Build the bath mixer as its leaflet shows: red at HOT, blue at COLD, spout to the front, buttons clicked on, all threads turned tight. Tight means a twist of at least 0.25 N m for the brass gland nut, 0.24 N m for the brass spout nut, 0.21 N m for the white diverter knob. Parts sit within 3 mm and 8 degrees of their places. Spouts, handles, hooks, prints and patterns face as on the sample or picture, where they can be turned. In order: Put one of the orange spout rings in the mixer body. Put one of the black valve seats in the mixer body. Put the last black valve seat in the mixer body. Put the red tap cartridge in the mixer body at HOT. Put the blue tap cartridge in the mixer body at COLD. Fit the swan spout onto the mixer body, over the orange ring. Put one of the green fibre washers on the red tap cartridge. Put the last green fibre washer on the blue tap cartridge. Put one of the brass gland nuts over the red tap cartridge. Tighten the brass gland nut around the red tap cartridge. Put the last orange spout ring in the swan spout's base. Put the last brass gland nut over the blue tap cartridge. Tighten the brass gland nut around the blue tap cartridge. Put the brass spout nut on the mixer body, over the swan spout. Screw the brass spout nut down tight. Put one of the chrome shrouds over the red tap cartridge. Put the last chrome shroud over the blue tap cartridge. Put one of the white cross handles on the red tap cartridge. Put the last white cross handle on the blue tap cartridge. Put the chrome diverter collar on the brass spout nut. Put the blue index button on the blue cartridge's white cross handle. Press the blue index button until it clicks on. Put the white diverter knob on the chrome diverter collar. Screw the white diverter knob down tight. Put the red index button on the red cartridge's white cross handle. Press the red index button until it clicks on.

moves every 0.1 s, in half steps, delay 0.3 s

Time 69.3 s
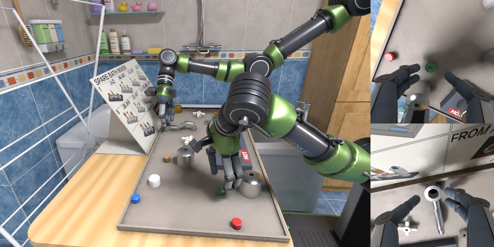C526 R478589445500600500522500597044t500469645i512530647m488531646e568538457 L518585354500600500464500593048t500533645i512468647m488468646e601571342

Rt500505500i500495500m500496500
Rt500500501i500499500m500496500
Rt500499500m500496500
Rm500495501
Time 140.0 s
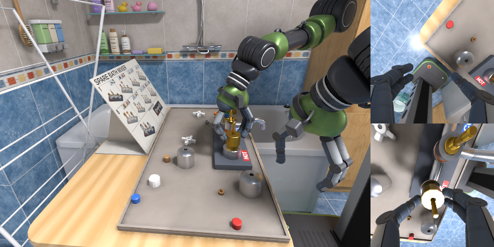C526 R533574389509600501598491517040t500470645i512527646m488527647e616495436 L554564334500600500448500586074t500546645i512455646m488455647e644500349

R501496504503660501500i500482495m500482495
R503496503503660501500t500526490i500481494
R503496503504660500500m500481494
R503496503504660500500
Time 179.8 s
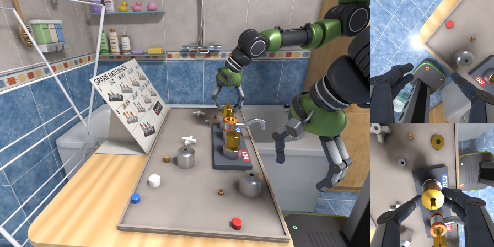C526 R537572435503600502599497484036t500473645i512526647m488527647e636499449 L554564334500600500448500586074t500546645i512455646m488455647e646501344

hold
hold
R503500501500510500500t500519494i500482494m500483495
R503498501500524500500t500520494i500481494m500482495
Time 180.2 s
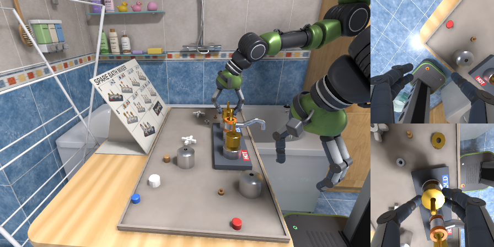C526 R537573435503600502599498485036t500473645i512526647m488527647e636499449 L554564334500600500448500586074t500546645i512455646m488455647e645501344

R503498501500548500500m500482494
R503500501500574500500
R503500501500604500500
R503500501500630500500
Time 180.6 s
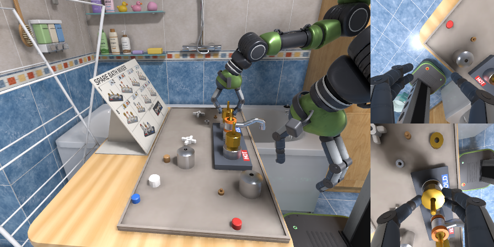C526 R537573435503600502597498475036t500473645i512526647m488526647e635499448 L554564334500600500448500586074t500546645i512455646m488455647e645501344

R503500501500650500500
R503500501500658500500
R503500501500662500500
R502498499502664499500
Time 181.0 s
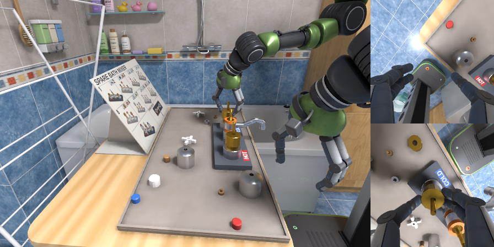C526 R537573435504600499567497426036t500473645i512526646m488526646e628497445 L554564334500600500448500586074t500546645i512455646m488455647e646501344

R502498499502664499500
R502498499501664497500
R502498499499662498500
R502498499499662498500
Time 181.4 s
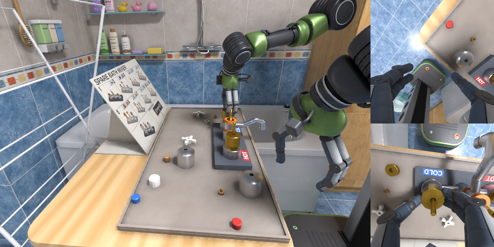C526 R538573435501600496489497401036t500473645i512526646m488526646e615492442 L554564334500600500448500586074t500546645i512455646m488455647e646501344

R502498499499662498500
R502498499497664499500
R500498500497664499500
R500500500498664501500
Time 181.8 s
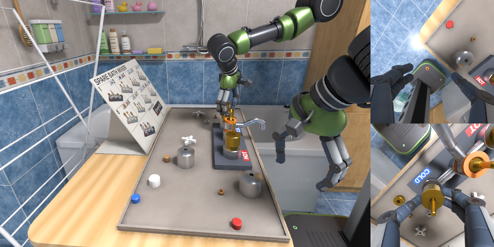C526 R538573435498600497418497442036t500473645i512525646m488526646e604486442 L554564334500600500448500586074t500546645i512455646m488455647e646501344

R500500500498664501500
R500500500498664501500
R500500500496664501500
R500500500496664501500
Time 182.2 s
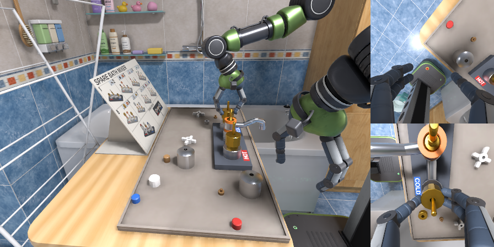C526 R538573435496600500403496523036t500473645i512525646m488526646e603486447 L554564334500600500448500586074t500546645i512455646m488455647e646501344

R500500500497664503500
R500500500497664503500
R500500500499664503500
R500500500499664503500
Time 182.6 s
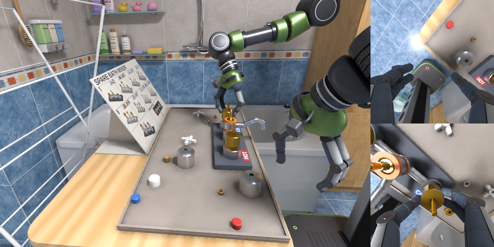C526 R538573435497600503452496588036t500473645i512525646m488526646e614492451 L554564334500600500448500586074t500546645i512455646m488455647e646501344

R500500500500664504500
R501500502500662504500
R501500502500654504500
R501500502500644504500
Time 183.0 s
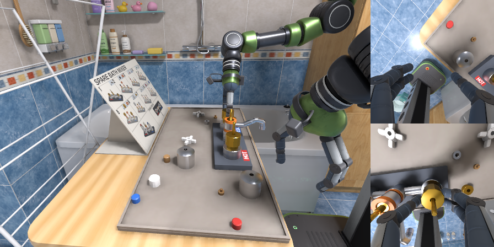C526 R538573435501600505535495594036t500473645i512525646m488526646e628497451 L554564334500600500448500586074t500546645i512455646m488455647e646501344

R500498500500616506500
R500498500500576504500
hold
R500498500501516502500
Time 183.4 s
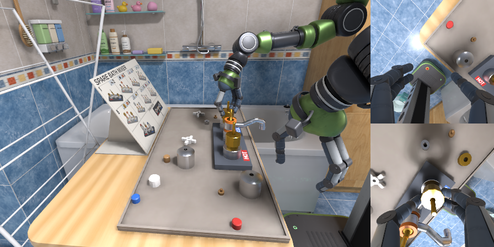C526 R537573435503600504590496544036t500473645i512525646m488526646e636499450 L554564334500600500448500586074t500546645i512455646m488455647e645501344

hold
hold
hold
hold
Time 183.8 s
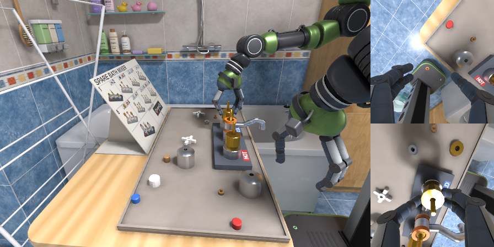C526 R537573435502600503596498528036t500473645i512525646m488526646e637499450 L554564334500600500448500586074t500546645i512455646m488455647e646501344

R500500500500494500500t500511497i500491497m500491498
R502500499500484500500t500499500i500499500m500499500
R502500499500464500500t500498500i500501500m500501500
R503500501501440497500t500497500i500502500m500502500
R503500501501410497500t500497500i500503500m500503500
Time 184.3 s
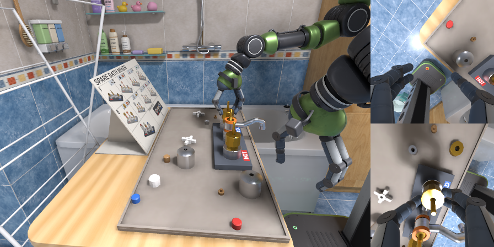C526 R537573435501600503595498530037t500472645i512527647m488527647e637499450 L554564334500600500448500586074t500546645i512455646m488455647e646501344

R503498501499382498500t500497500i500503500m500504500
R502498499499360498500t500497500
R501498497497346499500
R499496498499336498500t500499500i500502500
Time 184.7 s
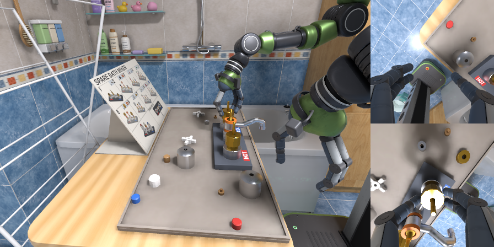C526 R538573435502600505577495563045t500468645i512530647m488530647e635499451 L554564334500600500448500586074t500546645i512455646m488455647e646501344

R499496498499332498500
R501496497499330496500
R502496499500330496500
R504496499500330496500
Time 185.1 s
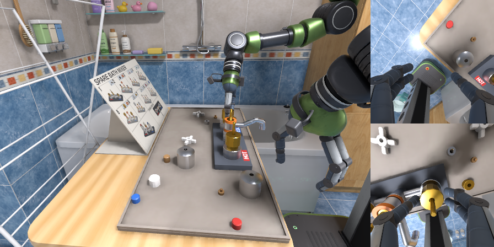C526 R538574435499600506506494600048t500467645i512532647m488532647e624496451 L554564334500600500448500586074t500546645i512455646m488455647e646501344

R504496500501332497500
R504496500501332497500
R504496500500332496500
R504496500500332496500
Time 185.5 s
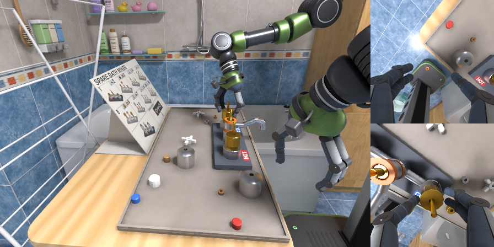C526 R537573435495600504427493568048t500467645i512532647m488532647e610490450 L554564334500600500448500586074t500546645i512455646m488455647e646501344

R504496500500330496500
R505498502501330497500
R503496501501330497500
R503498503502330499500
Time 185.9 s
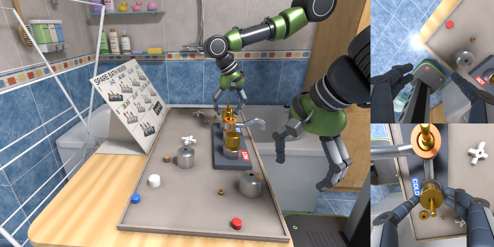C526 R537573435493600499401493487048t500467645i512532647m488532647e604487445 L554564334500600500448500586074t500546645i512455646m488455647e646501344

R503498503504330499500
R503498503504330499500
R503498503504330499500
R501498504502332499500
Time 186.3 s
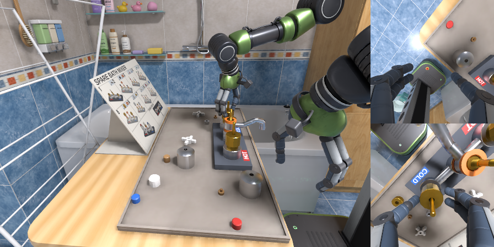C526 R537573435496600494447493415048t500467645i512532647m488532647e610490442 L554564334500600500448500586074t500546645i512455646m488455647e646501344

R501498502502332499500
R501498502503332501500
R501498502501330502500
R501498502501338504500
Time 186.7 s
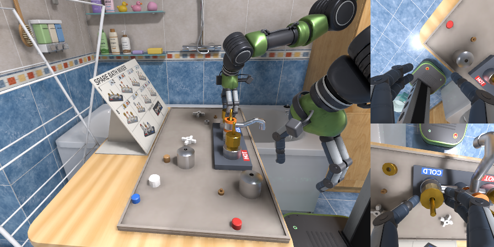C526 R537573435502600494532493406048t500467645i512532647m488532647e623495444 L554564334500600500448500586074t500546645i512455646m488455647e646501344

R501496502500348504500
R499496503500368504500
R498496501500408504500
hold
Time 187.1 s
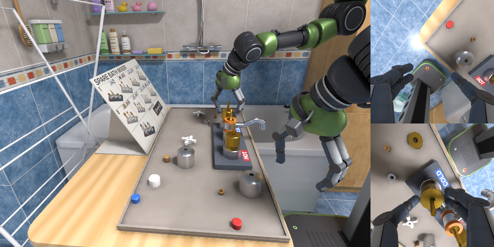C526 R538573435507600498592493463048t500467645i512532647m488532647e633498448 L554564334500600500448500586074t500546645i512455646m488455647e646501344

hold
hold
hold
hold
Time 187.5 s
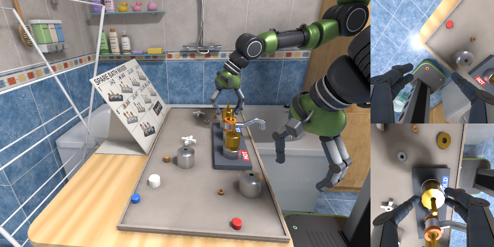C526 R537573435505600500600495501048t500467645i512532647m488532647e635499449 L554564334500600500448500586074t500546645i512455646m488455647e646501344

R503500501500510500500t500504500i500495500m500495500
R503500501500522500500
R503500501500548500500t500504500i500495500m500495500
R503498501500572500500t500504500i500495500m500499500
R501498502500604500500t500504501i500500499
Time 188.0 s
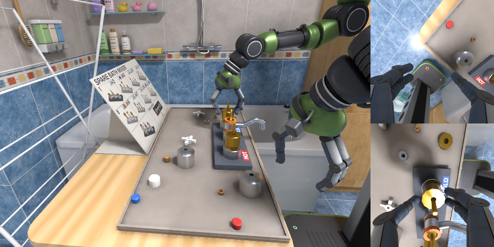C526 R537573435505600500600495500045t500468645i512530647m488530647e635499449 L554564334500600500448500586074t500546645i512455646m488455647e646501344

R501498502501630502500t500508498i500493498m500492498
R501498504503650501500t500517494i500487496m500486496
R501498504503660501500t500521492i500483495m500484495
R501498504503666501500t500523491i500482495m500483495
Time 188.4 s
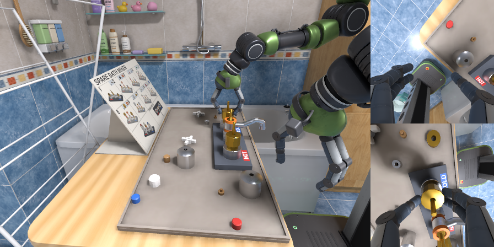C526 R538573435506600498593494463040t500471646i512527646m488528647e633498448 L554564334500600500448500586074t500546645i512455646m488455647e646501344

R503496501503668501500t500524491i500481494m500482495
R503496501503668501500t500524491i500480494m500481494
R503496501503668501500
R503496501502668499500
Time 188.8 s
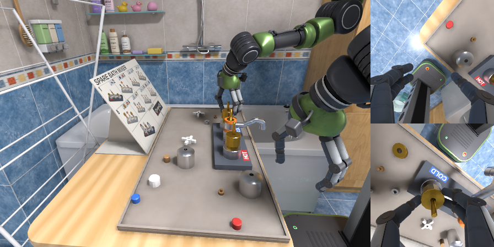C526 R538574435503600494536493407036t500473644i512526646m488526646e622495444 L554564334500600500448500586074t500546645i512455646m488455647e646501344

R504496499502668499500
R502496499501668497500
R502496499499666498500
R502496499499666498500
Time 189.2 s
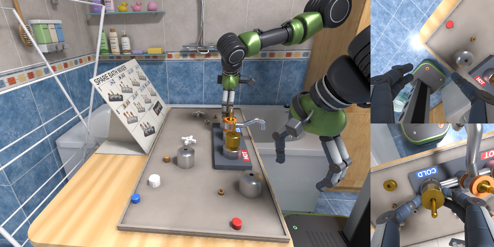C526 R538574435496600495452494413036t500473644i512526646m488525646e610490442 L554564334500600500448500586074t500546645i512455646m488455647e646501344

R501496497499668498500
R501496497497668499500
R501496497497670499500
R499496498496670501500
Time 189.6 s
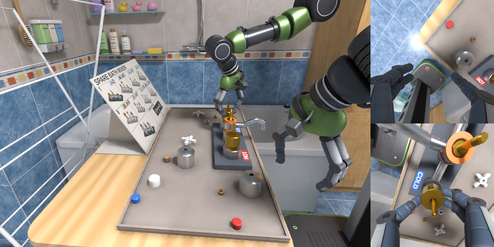C526 R538574435494600500402494480036t500473644i512526646m488525646e604487445 L554564334500600500448500586074t500546645i512455646m488455647e646501344

R499496498496670501500
R499496498496670501500
R499496498496670501500
R497496499497670503500
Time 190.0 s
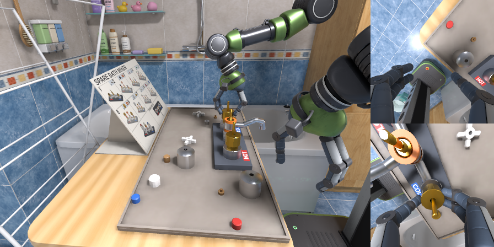C526 R538574435495600505422493562036t500473644i512526646m488525646e610490449 L554564334500600500448500586074t500546645i512455646m488455647e646501344

R498496501497670503500
R498496501498670505500
R498496501498668505500
R498496501498660505500
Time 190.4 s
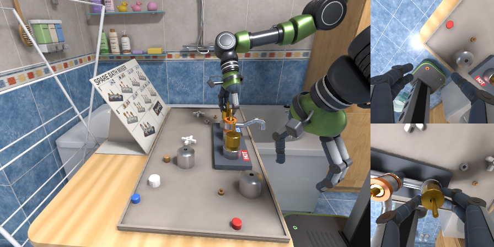C526 R538574435501600508497492600036t500473644i512526646m488525646e622495451 L554564334500600500448500586074t500546645i512455646m488455647e646501344

R499496503498650507500
R498496501498624507500
R498496501498584507500
hold
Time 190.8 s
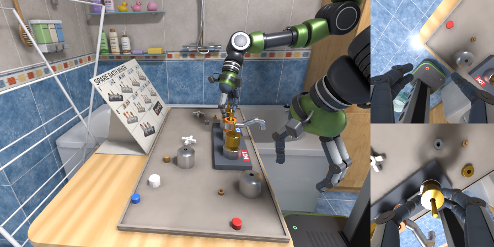C526 R538574435506600505574492567036t500472644i512525646m488525646e632498450 L554564334500600500448500586074t500546645i512455646m488455647e646501344

hold
hold
hold
hold
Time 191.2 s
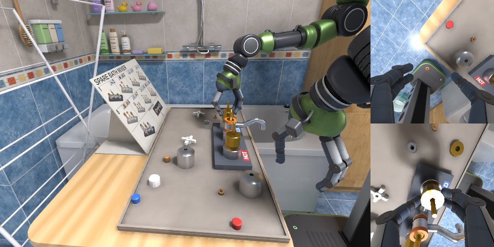C526 R537574435506600502596494529036t500472644i512525646m488525646e635499450 L554564334500600500448500586074t500546645i512455646m488455647e646501344

hold
R500496500501494502500t500514496i500489497m500490497
R500496500501484502500t500501500i500499500m500499500
R500496500500464500500t500499500i500501500m500501500
R500496500500440500500t500497500i500502500m500502500
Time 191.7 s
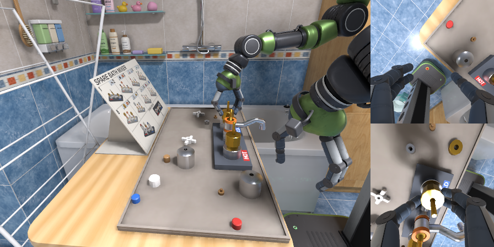C526 R537574435505600502596494528036t500472644i512526646m488525646e635499450 L554564334500600500448500586074t500546645i512455646m488455647e646501344

R502498499500408500500t500497500i500503500m500503500
R502500499500380500500t500497500
R502500499498356501500
R501498497498342501500
